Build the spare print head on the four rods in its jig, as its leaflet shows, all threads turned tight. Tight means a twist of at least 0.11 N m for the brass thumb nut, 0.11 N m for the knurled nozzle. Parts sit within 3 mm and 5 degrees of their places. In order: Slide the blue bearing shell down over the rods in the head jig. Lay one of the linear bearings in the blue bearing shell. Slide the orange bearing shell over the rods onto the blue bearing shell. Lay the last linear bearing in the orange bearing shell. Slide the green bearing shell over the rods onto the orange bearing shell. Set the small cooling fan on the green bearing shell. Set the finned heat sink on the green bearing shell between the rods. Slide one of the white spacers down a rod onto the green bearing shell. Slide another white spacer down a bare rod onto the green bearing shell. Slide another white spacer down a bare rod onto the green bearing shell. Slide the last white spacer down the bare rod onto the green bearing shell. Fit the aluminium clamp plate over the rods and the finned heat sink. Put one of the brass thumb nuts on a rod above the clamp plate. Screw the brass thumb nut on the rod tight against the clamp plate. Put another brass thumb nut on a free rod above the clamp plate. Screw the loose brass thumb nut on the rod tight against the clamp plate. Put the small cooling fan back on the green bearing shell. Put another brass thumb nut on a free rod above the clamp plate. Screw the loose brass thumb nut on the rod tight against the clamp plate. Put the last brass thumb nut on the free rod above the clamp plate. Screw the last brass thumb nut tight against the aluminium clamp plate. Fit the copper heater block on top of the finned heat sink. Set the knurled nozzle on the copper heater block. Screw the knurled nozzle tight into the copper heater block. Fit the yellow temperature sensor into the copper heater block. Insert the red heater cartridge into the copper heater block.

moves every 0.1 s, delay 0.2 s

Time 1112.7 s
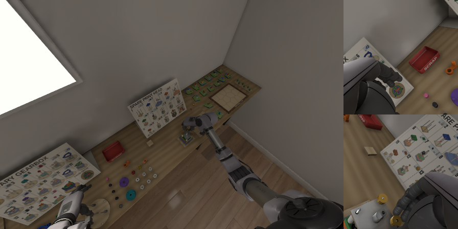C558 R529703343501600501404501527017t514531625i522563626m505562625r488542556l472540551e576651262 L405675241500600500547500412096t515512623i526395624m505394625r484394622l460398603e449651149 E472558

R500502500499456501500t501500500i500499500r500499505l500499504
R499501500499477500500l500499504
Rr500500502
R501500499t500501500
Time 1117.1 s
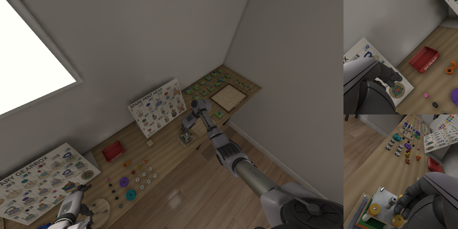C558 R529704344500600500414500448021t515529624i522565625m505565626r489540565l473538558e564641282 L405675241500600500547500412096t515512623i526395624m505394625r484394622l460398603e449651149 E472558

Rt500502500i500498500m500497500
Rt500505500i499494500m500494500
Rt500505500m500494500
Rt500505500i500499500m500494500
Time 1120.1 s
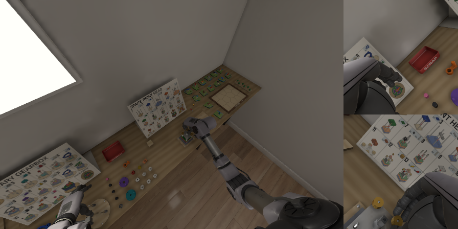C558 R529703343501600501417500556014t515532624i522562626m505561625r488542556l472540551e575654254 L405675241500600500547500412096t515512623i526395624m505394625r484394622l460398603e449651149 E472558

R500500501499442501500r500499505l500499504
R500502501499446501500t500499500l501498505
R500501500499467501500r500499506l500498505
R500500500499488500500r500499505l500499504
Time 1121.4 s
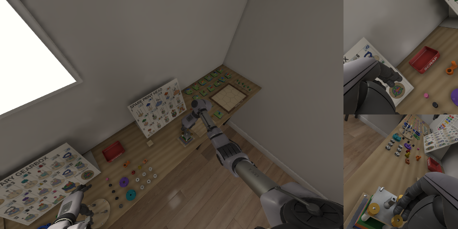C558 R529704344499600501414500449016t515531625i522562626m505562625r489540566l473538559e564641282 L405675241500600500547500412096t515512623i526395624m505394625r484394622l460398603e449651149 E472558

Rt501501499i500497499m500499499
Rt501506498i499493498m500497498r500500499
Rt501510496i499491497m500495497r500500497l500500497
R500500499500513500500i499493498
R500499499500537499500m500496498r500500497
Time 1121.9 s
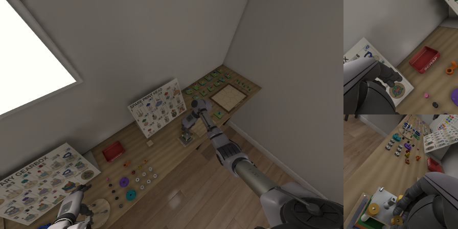C558 R529704344499600501414500449011t515533625i522561626m505558625r489540566l473538559e564641282 L405675241500600500547500412096t515512623i526395624m505394625r484394622l460398603e449651149 E472558

R500499498500554499500t502510497r500500497l500500498
R500499498500559501500t502511497i499492498m500496498l500500498
R499499499501560501500t503513496m500495498r500500497l500500498
R499498499501561501500l500501498
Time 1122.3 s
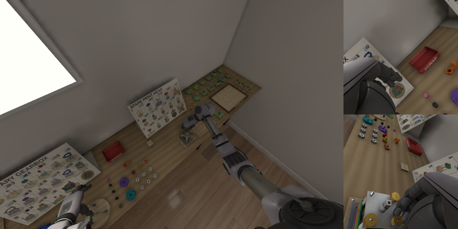C558 R529704343501600500400501492010t514534624i522560626m505558625r489540562l473538556e573648271 L405675241500600500547500412096t515512623i526395624m505394625r484394622l460398603e449651149 E472558

R499499500501561500500i499491497r500501497l500501498
R499501500501560500500l500501498
R499500500502548500500r500501498l500501498
R499500499502524500500
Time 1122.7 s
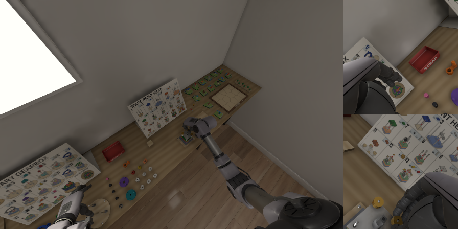C558 R529704343501600499431501572009t514534624i522560626m505557625r489540558l473538553e572655251 L405675241500600500547500412096t515512623i526395624m505394625r484394622l460398603e449651149 E472558

R500500500501507499500
Rr500502499l500501499
hold
R500500500500499500500t502510497i499494498m500497499r500501500
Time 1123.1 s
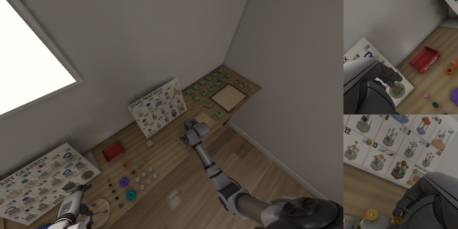C558 R529704343500600501467499594009t514534624i522560626m505557625r488541556l472539551e563657243 L405675241500600500547500412096t515512623i526395624m505394625r484394622l460398603e449651149 E472558

R500500500500494500500t501503499i500498499m500499499r500499501
R500499500499486500500t500499500i500501500m500501500l500499501
R500499500499469500500r500499500
R501498500500453500500t500499500m500501500
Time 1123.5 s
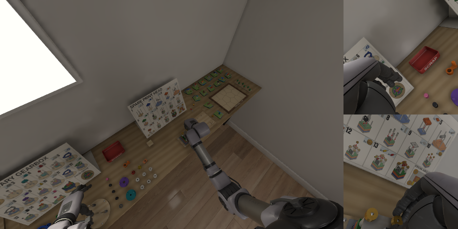C558 R529704343501600501464499593010t515534624i522560626m505558625r488543556l472540550e564657244 L405675241500600500547500412096t515512623i526395624m505394625r484394622l460398603e449651149 E472558

R501497500500445501500t500499500i500501500m500501500
R501498501499442501500t500497500i500502500m500503500
R500498501499443501500t500495500i500505499m500506500r500499503l500499502
R500498500499443501500t500497500i500503499m500507500r500499505l500499505
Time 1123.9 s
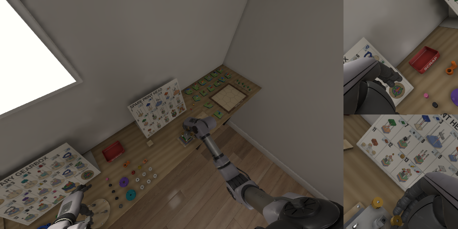C558 R529704343501600501424500565014t515532624i522562626m505559625r488542556l472539551e575654254 L405675241500600500547500412096t515512623i526395624m505394625r484394622l460398603e449651149 E472558

R500501500499443501500m500503500r500498506
R501502502499446501500r500499506l500499505
R500501501499465500500
Rr500500503
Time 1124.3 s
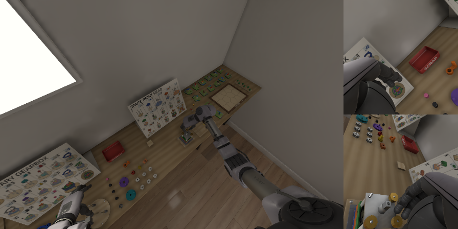C558 R529704343500600501403500477023t515528624i522566625m505566625r489540561l473538556e571646274 L405675241500600500547500412096t515512623i526395624m505394625r484394622l460398603e449651149 E472558

Ri500499500l500500501
R500500500500500500500
hold
Rt500502500i500499500m500499500
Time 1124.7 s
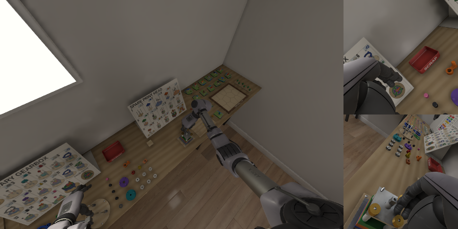C558 R529704343500600500414500448022t515528624i522566625m505565625r489540566l473537559e564641282 L405675240500600500547500412096t515512623i526395624m505394625r484394622l460398603e449651149 E472558

Rt500505500i500496500m500495500
hold
Rt500504500i500496500m500495500
Rt500504500i500501500m500495500
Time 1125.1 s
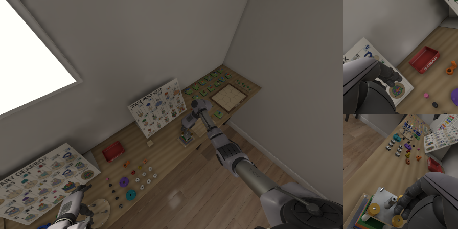C558 R529704343500600500414500448018t515530624i522564625m505563625r489540566l473537559e564641282 L405675241500600500547500412096t515512623i526395624m505394625r484394622l460398603e449651149 E472558

Rt501500500i500499500m500499500
Rt501505499i500496499m500498499
Rt501509497i500494499m500496498r500500497l500500498
R500500500500504500500t500508498i500496499m500497498
R500500500500525500500t501508497i500496499m500496498r500500497l500500497
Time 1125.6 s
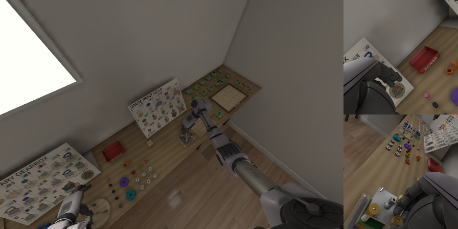C558 R529704343500600500414500448012t515533625i522562625m505560626r489540566l473537559e564641282 L405675241500600500547500412096t515512623i526395624m505394625r484394622l460398603e449651149 E472558

R499499499500547500500r500500497
R500499498500557500500t501510497i500494498m500494498r500500497l500500498
R499499499500560500500t502511497r500500497l500500498
R498499500501561501500t502513496i499493498m500493497r500501497l500500498
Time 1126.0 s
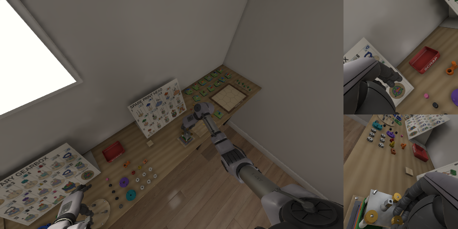C558 R529704343500600500402501481011t514534624i522561625m505559625r489540562l473537556e571646274 L405675241500600500547500412096t515512623i526395624m505394625r484394622l460398603e449651149 E472558

R498499500501560501500l500501498
R499500500501560500500r500501498l500501498
R499500500501556499500t503513496m500495498r500501498l500501498
R499500499502536500500
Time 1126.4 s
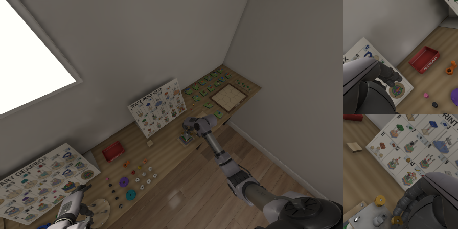C558 R529704343500600499417501556009t514535624i522560625m505558625r489540558l473538554e574654253 L405675241500600500547500412096t515512623i526395624m505394625r484394622l460398603e449651149 E472558

R499500500502513500500
Rt503511497i500494498m500496498r500502499l500501499
R500500500500500499500t502509498i500495499m500497499
R500500500500499499500t502507498i500496499r500501500
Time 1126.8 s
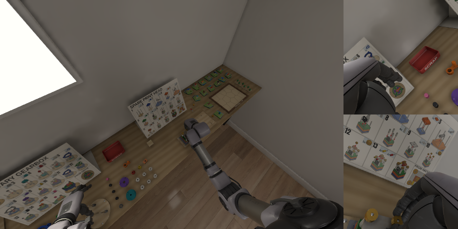C558 R529704343500600501467499594009t514535624i522560625m505558625r488541556l473539552e563657243 L405675241500600500547500412096t515512623i526395624m505394625r484394622l460398603e449651149 E472558

R499500500500494500500t501502500i500499500m500499500r500499501
R499500500500486500500t500500499i500500499m500500499l500499501
R500499500499469500500t500500499i500501500m500501500r500499500
R501498500499453500500t500500499
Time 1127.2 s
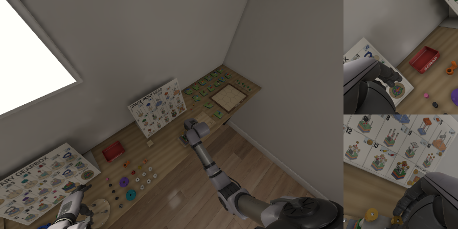C558 R529704343500600501464499593011t514534624i522561626m505559625r488543556l472540551e564657244 L405675241500600500547500412096t515512623i526395624m505394625r484394622l460398603e449651149 E472558

R502497501500445500500t500499500i500501500m500501500
R501498501500443501500t500497500i500502499m500503499
R500498500499443501500t500496500i500504499m500504499
R500498500499444501500i500502500m500504500r500500501
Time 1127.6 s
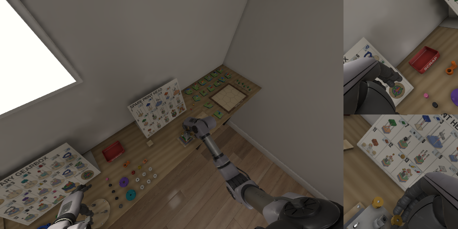C558 R529703343501600501417501556014t514533624i522563626m505560625r488542556l473539552e574654254 L405675241500600500547500412096t515512623i526395624m505394625r484394622l460398603e449651149 E472558

R501500501499443501500r500499505l500499504
R501502502499447500500t500499501r500498506l500499505
R500501501499466500500r500498506l500499505
R499500500499488500500t501500500r500500505l500500504
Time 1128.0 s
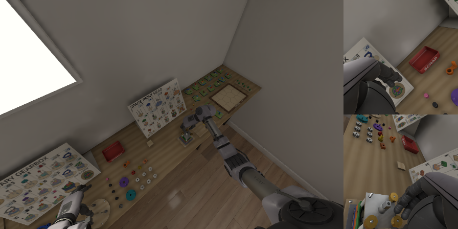C558 R529703343500600501403500476021t514529624i522566625m505565625r488541558l473538553e571646274 L405675241500600500547500412096t515512623i526395624m505394625r484394622l460398603e449651149 E472558

R501501498t501500500
Rr500500502
R500500500500500500500t500501500i500498500m500499500
R500500500t500505500i500495500m500496501r500500501
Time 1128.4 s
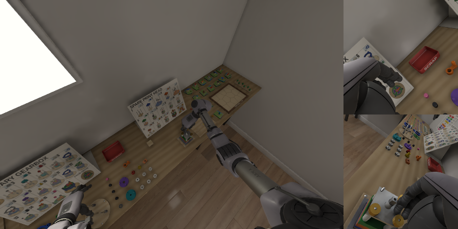C558 R529704343500600500414500449021t515529624i522565625m505565625r489540565l473538559e564641282 L405675241500600500547500412096t515512623i526395624m505394625r484394622l460398603e449651149 E472558

Ri500495500
Rt500504500i499495500m500495500
Rt500504500i500499500m500494500
Rt500501500i500498500m500499500
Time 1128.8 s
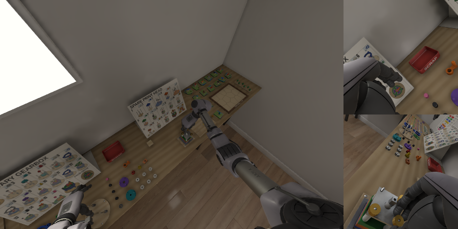C558 R529704343500600500414500449016t515531624i522562626m505563626r489540566l473538559e564641282 L405675241500600500547500412096t515512623i526395624m505394625r484394622l460398603e449651149 E472558

Rt500505498i500496498m500498498r500500499
Rt501509497i499494498m500496497r500500497l500500497
R500500500500504500500
R500499500500524500500t501509497m500495498r500500497
R499499499500547500500r500500497l500500498
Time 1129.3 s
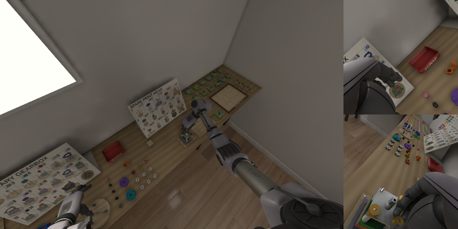C558 R529704343500600500414500449011t515534624i522560625m505560625r489540565l473538558e564641282 L405675241500600500547500412096t515512623i526395624m505394625r484394622l460398603e449651149 E472558

R500499498500558500500t501510497i500494498r500500497l500500498
R499498499500560500500t501511497m500494498r500500497l500500498
R498498500501561500500t502512496i499493498m500493497r500501497l500501498
R499498501502561500500r500501497l500501498
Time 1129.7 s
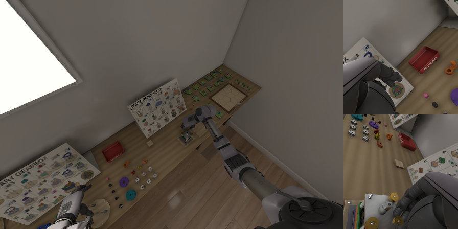C558 R529704343501600500400501503010t515535624i522559625m505560625r489540561l473538555e574649268 L405675240500600500547500412096t515512623i526395624m505394625r484394622l460398603e449651149 E472558

R499500501502561500500l500501498
R499501501501557500500r500501498l500501498
R499500500501536500500
R500499500502514499500
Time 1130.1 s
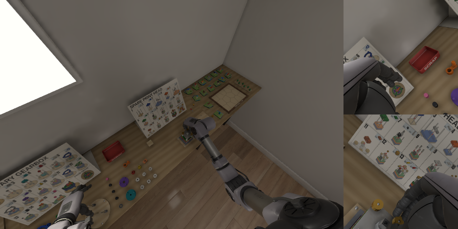C558 R529704343501600499439501579009t515535624i521559625m505560625r488541557l473539552e570656249 L405675241500600500547500412096t515512623i526395624m505394625r484394622l460398603e449651149 E472558

R501500501501503499500
R500500500
hold
R500500500500497500500t501506498i500497499m500497499
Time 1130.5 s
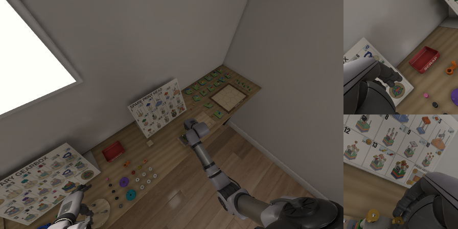C558 R529704343500600500467500595009t515535624i521559625m505559625r488542556l472539551e563657243 L405675241500600500547500412096t515512623i526395624m505394625r484394622l460398603e449651149 E472558

R500499500500491500500t500501500i500499500m500500501
R501499500500478500500t500499500i500501500m500501500
R501498500500460500500i500501500
R501497501500447500500m500501499
